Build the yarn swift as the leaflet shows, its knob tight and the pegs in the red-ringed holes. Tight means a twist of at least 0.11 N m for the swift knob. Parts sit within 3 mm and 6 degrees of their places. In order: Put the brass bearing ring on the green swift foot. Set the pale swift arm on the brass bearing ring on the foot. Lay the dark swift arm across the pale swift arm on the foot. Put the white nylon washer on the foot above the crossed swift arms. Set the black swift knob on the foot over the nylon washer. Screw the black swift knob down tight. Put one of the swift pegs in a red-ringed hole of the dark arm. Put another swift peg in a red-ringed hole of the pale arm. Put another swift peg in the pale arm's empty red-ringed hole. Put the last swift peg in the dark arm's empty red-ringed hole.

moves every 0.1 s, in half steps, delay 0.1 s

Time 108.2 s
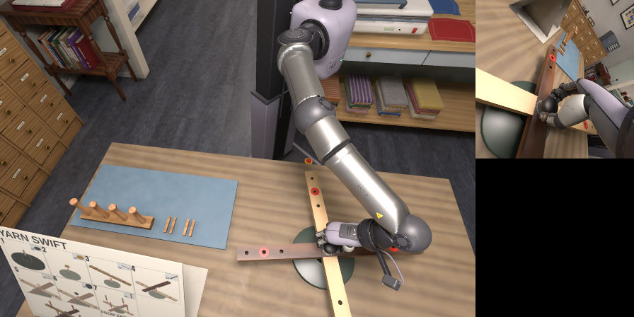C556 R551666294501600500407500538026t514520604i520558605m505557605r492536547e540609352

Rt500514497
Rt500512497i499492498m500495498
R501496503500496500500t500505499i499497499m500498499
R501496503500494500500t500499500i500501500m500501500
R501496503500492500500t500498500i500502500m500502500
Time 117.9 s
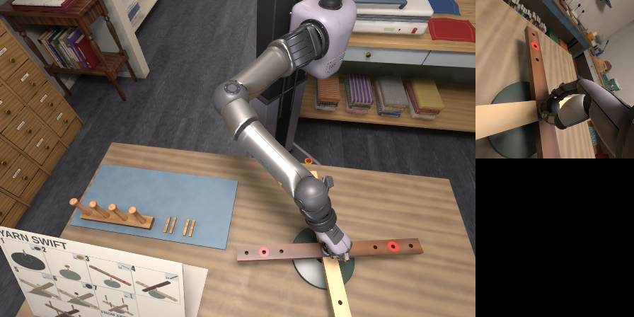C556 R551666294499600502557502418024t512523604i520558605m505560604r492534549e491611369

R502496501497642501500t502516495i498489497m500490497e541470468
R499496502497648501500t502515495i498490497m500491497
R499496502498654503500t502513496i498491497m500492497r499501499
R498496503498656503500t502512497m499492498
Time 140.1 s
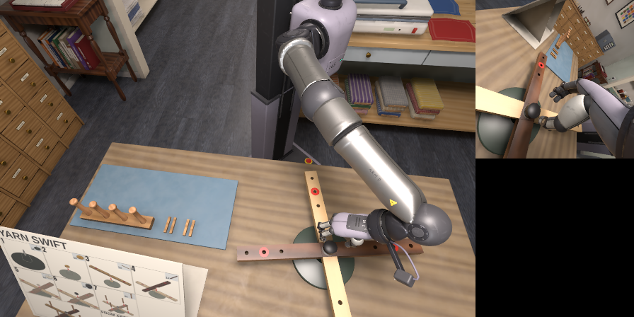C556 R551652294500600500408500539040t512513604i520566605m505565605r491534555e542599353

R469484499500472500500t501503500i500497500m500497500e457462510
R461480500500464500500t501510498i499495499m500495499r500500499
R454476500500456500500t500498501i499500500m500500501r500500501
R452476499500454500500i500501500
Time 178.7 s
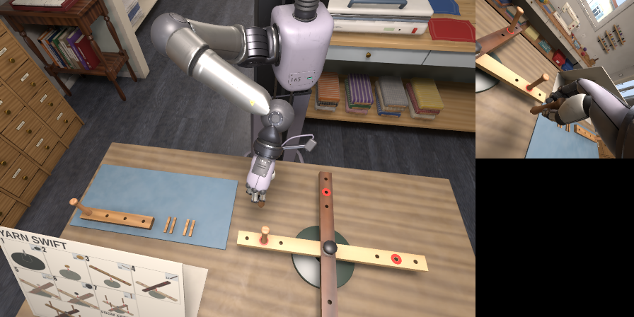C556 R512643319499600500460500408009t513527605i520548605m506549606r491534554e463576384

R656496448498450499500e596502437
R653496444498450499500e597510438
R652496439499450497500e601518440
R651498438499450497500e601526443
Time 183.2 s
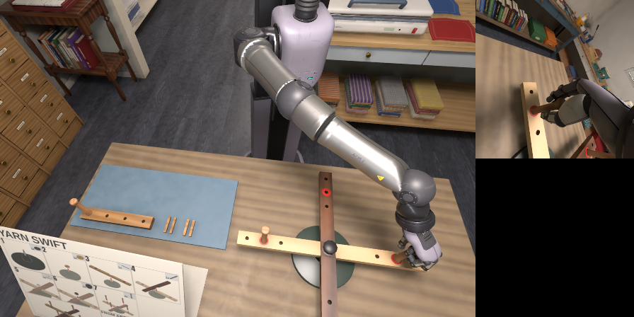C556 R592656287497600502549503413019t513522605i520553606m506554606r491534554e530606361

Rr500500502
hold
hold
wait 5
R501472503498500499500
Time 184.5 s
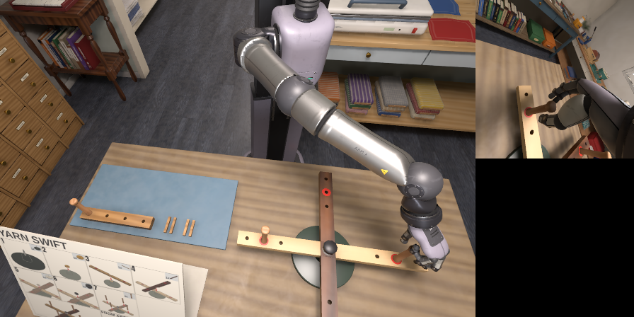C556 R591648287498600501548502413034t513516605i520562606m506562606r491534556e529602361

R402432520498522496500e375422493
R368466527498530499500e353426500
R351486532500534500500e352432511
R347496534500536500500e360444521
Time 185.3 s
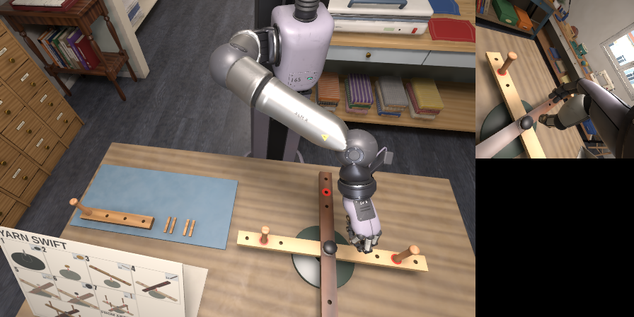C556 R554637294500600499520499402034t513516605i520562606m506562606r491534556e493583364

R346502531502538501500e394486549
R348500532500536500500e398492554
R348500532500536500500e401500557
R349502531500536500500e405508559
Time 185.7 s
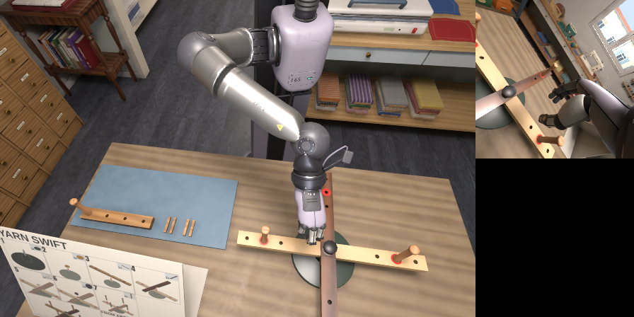C556 R530638298500600499501499400034t513516605i520562606m506562606r491534556e477580371

R347502530502536501500e411514560
R347502530502538501500e414520563
R349502531502538501500e418526565
R349500531502536501500
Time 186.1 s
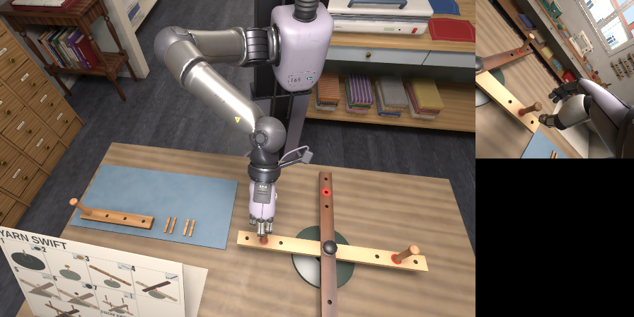C556 R504638303500600500479500402034t513516605i520562606m506562606r491534556e459583383

R349502531502536501500
R347502530502536501500
R347502530500536500500
R347502530499536502500
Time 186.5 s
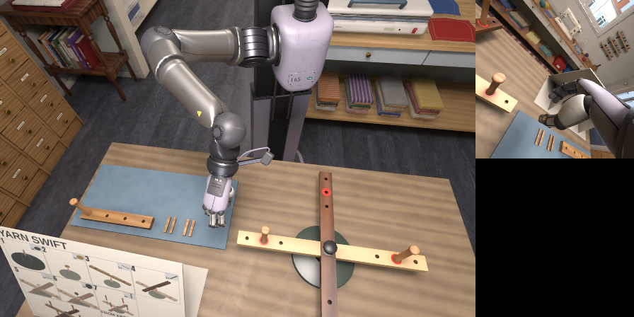C556 R483639307500600500463500407034t513516605i520562606m506562606r491534556e451587391

R349502531499536502500e451558558
R349502531502538501500e458560556
R349502531502538501500
R347502530502538501500
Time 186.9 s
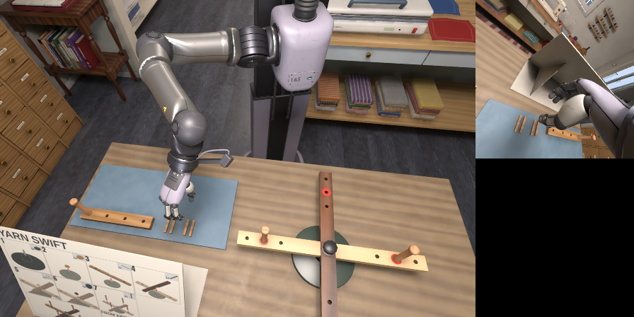C556 R460639311501600499446500416034t513516605i520562606m506562606r491534556e443595400

R347502530502536501500
R347502530500536500500
R347500530499536502500
R347502530499538502500
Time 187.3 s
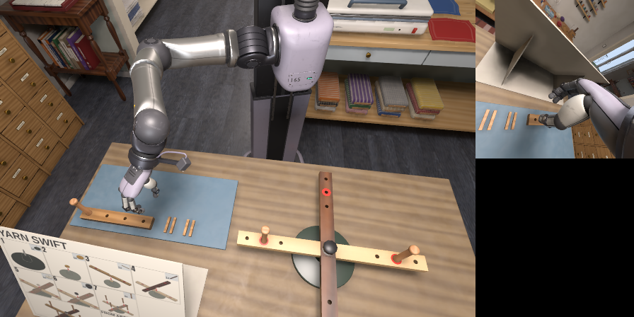C556 R436639315501600500431500427034t513516605i520562606m506562606r491534556e439603406

R347502530501538503500
R347502530502538501500
R347500530502536501500
R347500530502536501500
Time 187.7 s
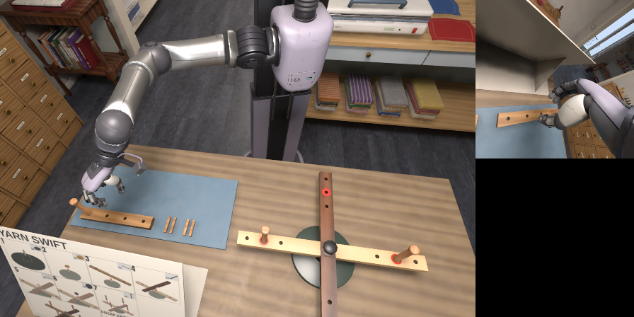C556 R413640320501600500418501442034t513516605i520562606m506562606r491534556e438606409

R348500528501536503500
R351508527499536502500
R360518526499534502500
R390538520498526503500
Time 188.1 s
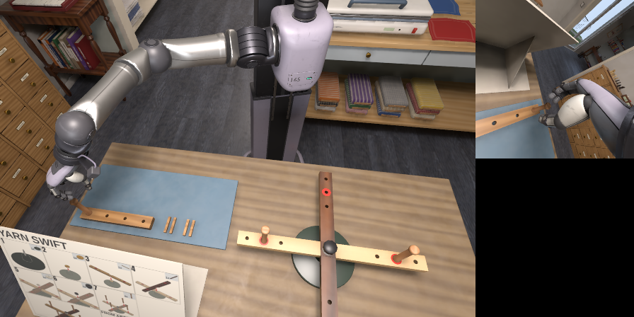C556 R390641324501600501409502459034t513516605i520562606m506562606r491534556e439602405

R423554513498518503500t500501500
R459558506498510503500
R481550504
R493532503
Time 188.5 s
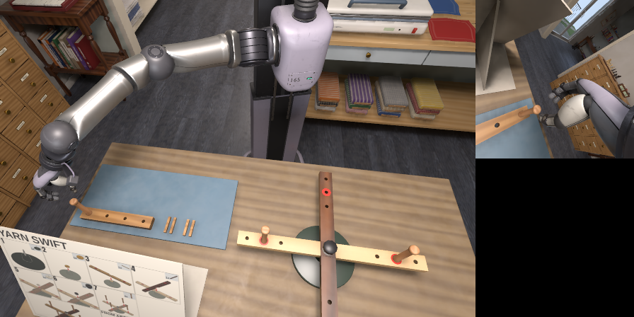C556 R377649326501600500405501468033t513517605i520562606m506562606r491534556e443601397

hold
R502506501
hold
hold
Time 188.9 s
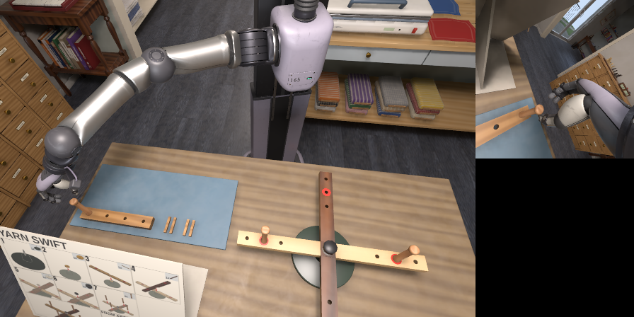C556 R377652326500600500405500468033t513517605i520562606m506562606r491534556e443603396

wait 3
R504498501
hold
hold
R504498501
hold
hold
R503514502
R503532502
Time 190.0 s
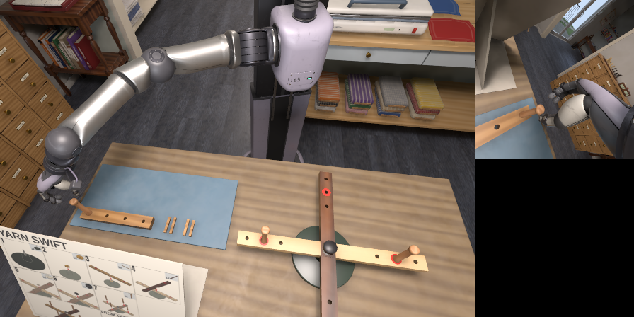C556 R377652326500600500405500468033t513517605i520562606m506562606r491534556e443603396

R502552504
R501560503
R501562503
R503560502
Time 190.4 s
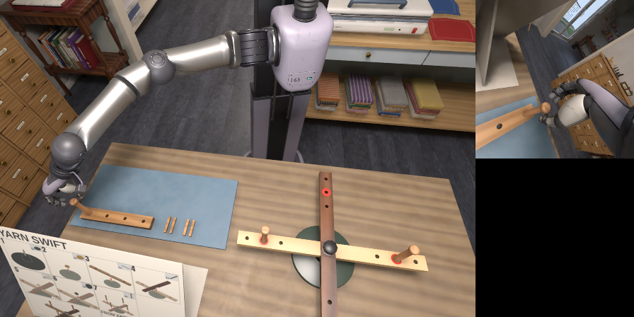C556 R377660326500600500405500468033t513517605i520562606m506562606r491534556e443605395

R503550502
R503538502
hold
hold
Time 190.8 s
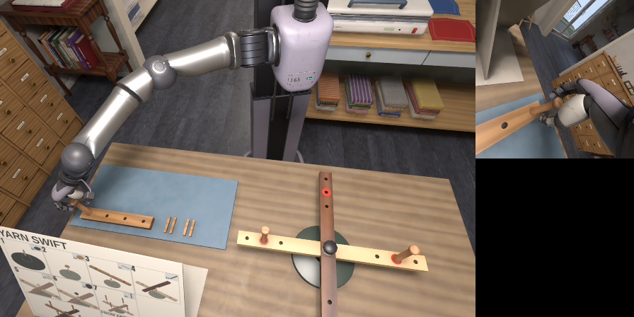C556 R377667326500600500405500468033t513517605i520562606m506562606r491534556e443607394

hold
Rt500506500i500495500m500494500
Ri500494500
Rt500507499i500494499m500493499
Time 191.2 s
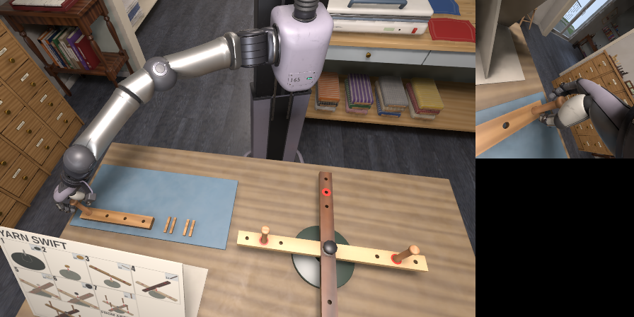C556 R377669326500600500405500468031t513518605i520561606m506561606r491534556e444608393

Rt500506499i500494499m500493499
Ri500495500m500494500
Rt500503500m500495500
Rt500503500i500496500m500495500
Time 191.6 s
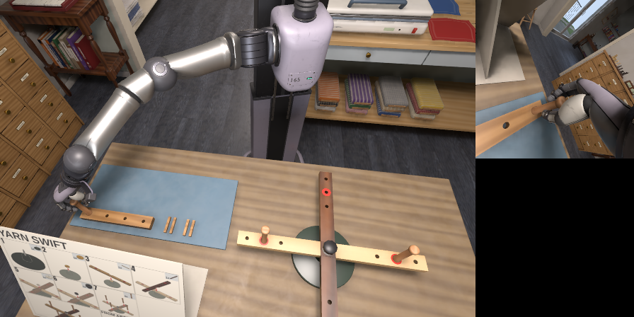C556 R377669326500600500405500468015t513526604i520553605m506552605r491534556e444608393

Rt500503500i500495500m500494500
Rt500504500i500495500m500494500
Rt500499500i500495500m499500499
Rt500502499i500500499m499498498r500500499
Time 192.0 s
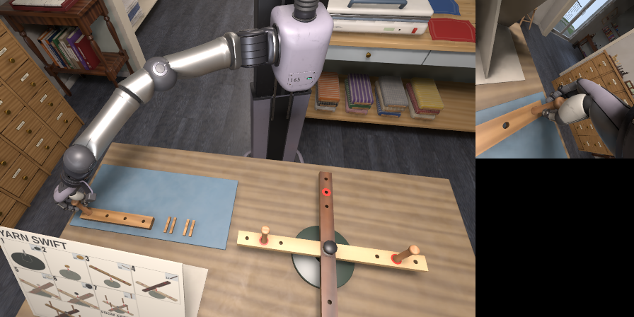C556 R377669326500600500405500468009t513527605i520549606m506547606r491534556e444608393

Rt500503499
Rr500500498
Rm500499500
hold
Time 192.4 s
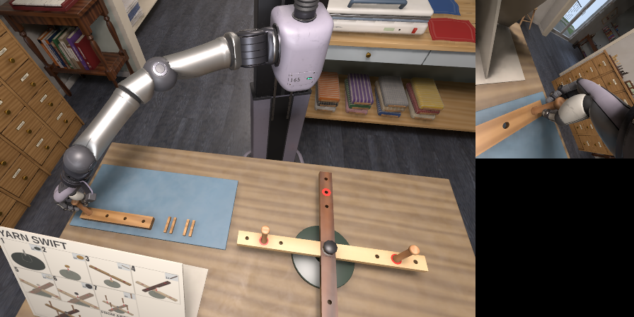C556 R377669326500600500405500468009t513527604i520549605m505547605r491534554e444608393

hold
R503478499
R504456501
R504428501e494480515
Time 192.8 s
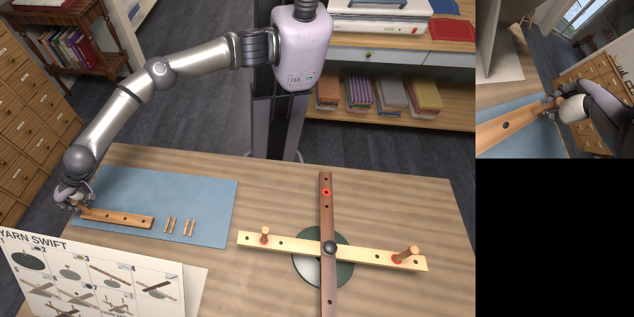C556 R377668326500600500405500468009t513527604i520550605m505548605r491534554e443607393

R509410504502502501500e493476522
R535404505e482476541
R568410507502504501500
R606432507500504500500
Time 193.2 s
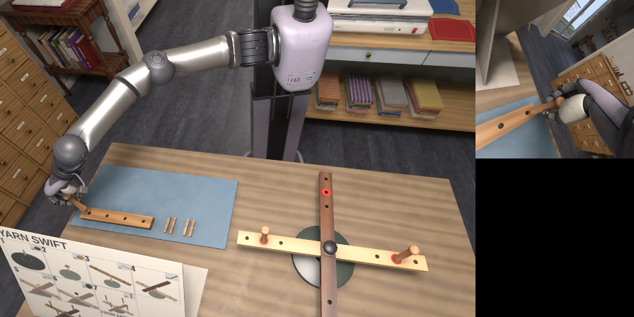C556 R379655326500600500405500469009t513527604i520550605m505548605r491534554e441603399

R633456507
R650474507499506502500
R658484505
R661488508500506500500
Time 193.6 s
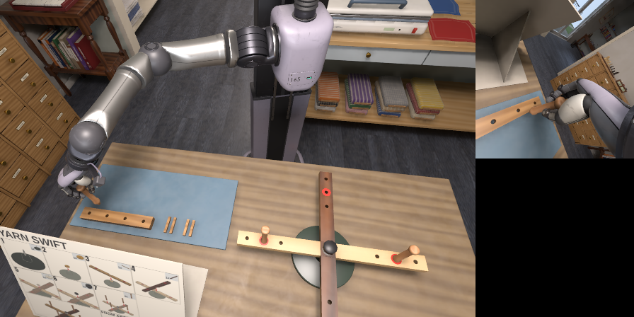C556 R398649327500600500404500471009t513527604i520550605m505548605r491534554e437608409

R663492509500506500500
R662494510501506498500
R660494509501506498500
R660496509501506498500
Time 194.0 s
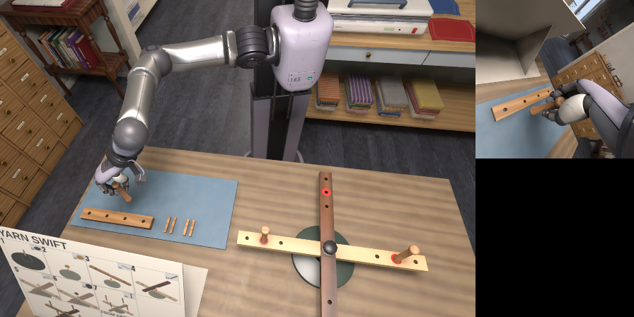C556 R422647328499600499403499474009t513527604i520550605m505548605r491534554e437609410

R662496510501506498500
R662498510503506499500
R662498510503506499500e531432444
R662498510503506499500
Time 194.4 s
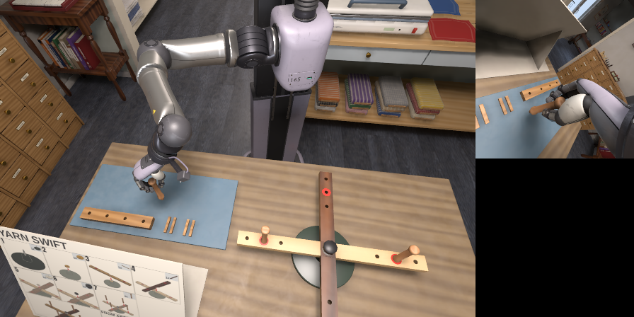C556 R442646329499600499403499477009t513527604i520550605m505548605r491534554e439603406

R663498509501506498500
R665498510502506497500
R665498510
R664498512502506497500
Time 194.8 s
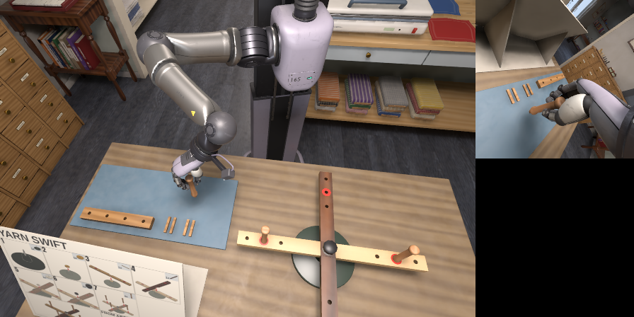C556 R466645330499600499402499480009t513527604i520550605m505548605r491534554e446591396

R664498512501506498500
R662498510501506498500
R662496510503506499500e620446426
R662496510e635442436
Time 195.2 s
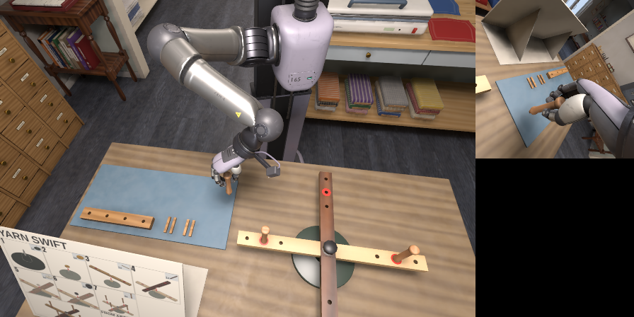C556 R490645331499600499402499483009t513527604i520550605m505548605r491534554e459581383

R662496510501506498500e641448445
R662496510e649452458
R662494510500506500500
R660494509501506498500e652476475
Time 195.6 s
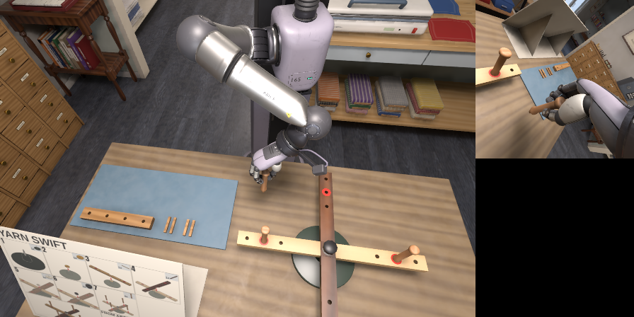C556 R514644332499600500401499486009t513527604i520550605m505548605r491534554e480573374

R660494509501506498500e654484486
R659494511501506498500e657486500
R653498509e655494510
R631512509498504499500e636504512
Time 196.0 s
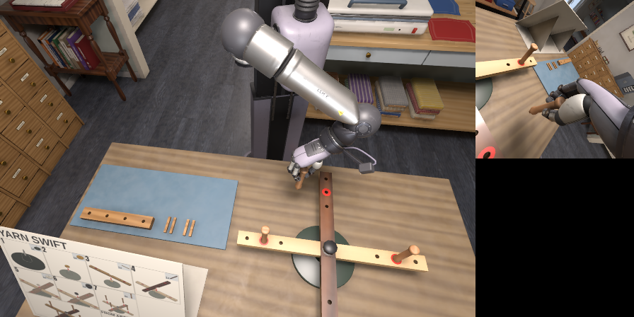C556 R538643333499600501401499489009t513527604i520550605m505548605r491534554e503570371

R604530507
R564540505
R534542504
R512530503
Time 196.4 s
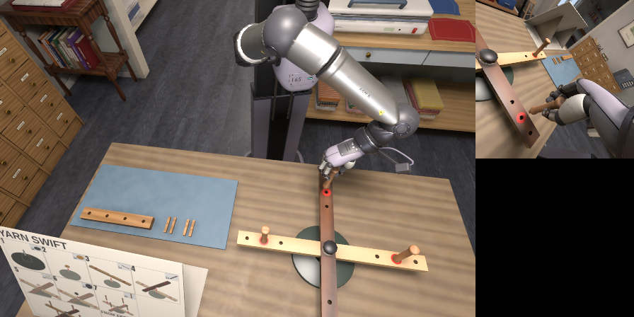C556 R556647334499600500400499491009t513527604i520550605m505548605r491534554e522571372

R503516502
hold
hold
hold
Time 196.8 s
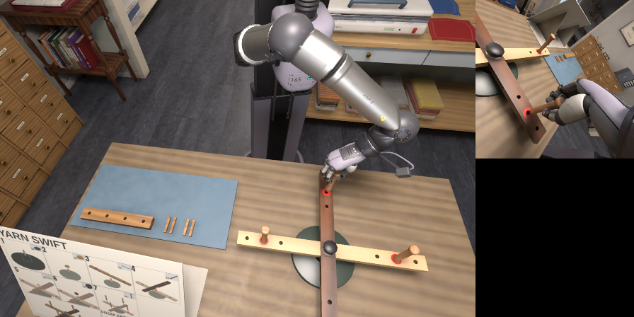C556 R558650334500600500400500491009t513527604i520550605m505548605r491534554e524573372

hold
hold
R497500501
hold
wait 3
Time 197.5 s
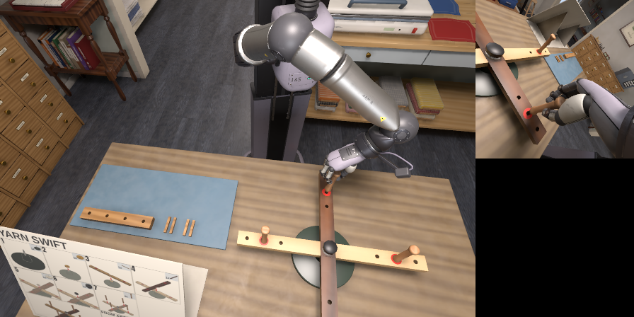C556 R557651334500600500400500491009t513527604i520550605m505548605r491534554e524573371

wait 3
R502506504501500498500
R505514503
R505520503
R503524502503500499500
R502524501
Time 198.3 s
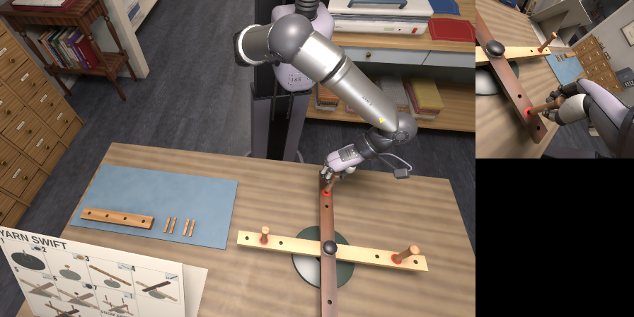C556 R557652334501600500400501491009t513527604i520550605m505548605r491534554e524574371

R499522502
R499516502
hold
hold
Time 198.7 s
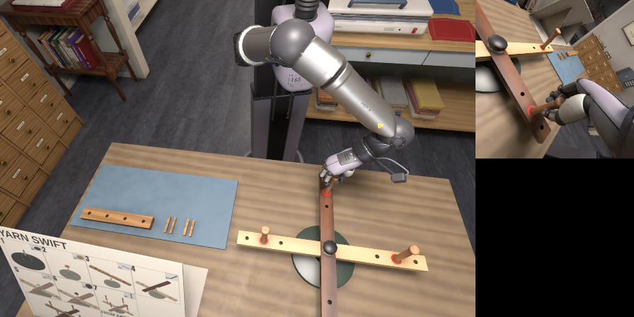C556 R558656334501600502400501491009t513527604i520550605m505548605r491534554e525576370

hold
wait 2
Rt500501500m500499500
Rt500499500i500501500m500501500
Rt500498500i500503500m500502500
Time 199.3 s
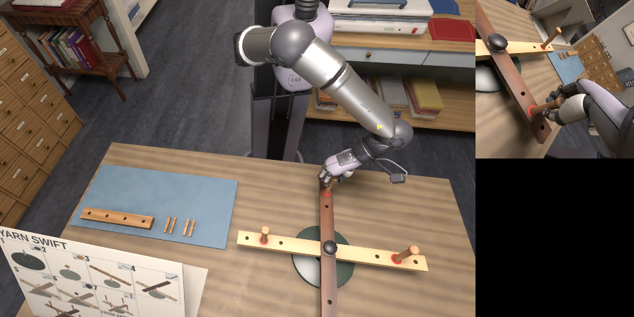C556 R557656334501600502400501491009t513527605i520550605m505548606r491534554e525576370

Rt500496500i500504500m500504500
Rt500495500i500505500m500505500
Rt500491500i500510500m500513500r500500501
Rt500493500
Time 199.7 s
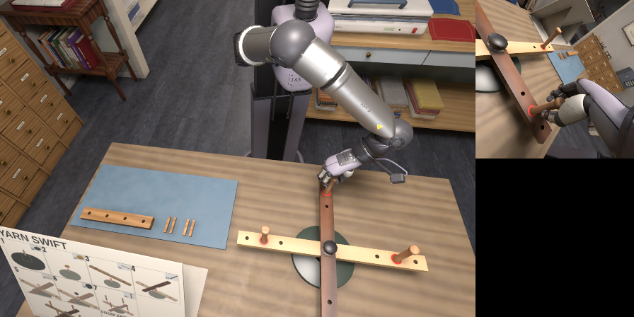C556 R557656334501600502400501491016t513523605i520553605m505551606r491534554e525576370

Rr500500502
hold
hold
hold
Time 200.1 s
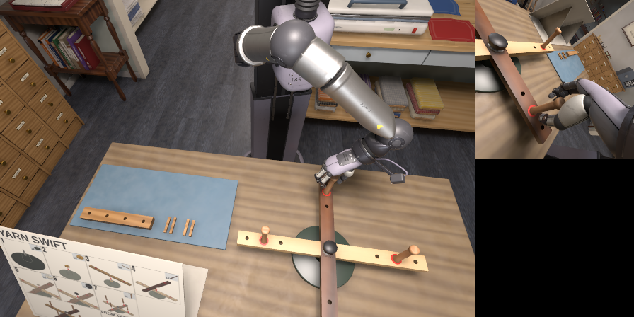C556 R557656334501600502400501491033t513517605i520562605m505563606r491534556e525576370

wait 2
R502478501
R502454501e489482509
R501420503e483468518
R502396508t500496500i499504501m500503500
R505386528t500488500i499512501m500512500e492438548
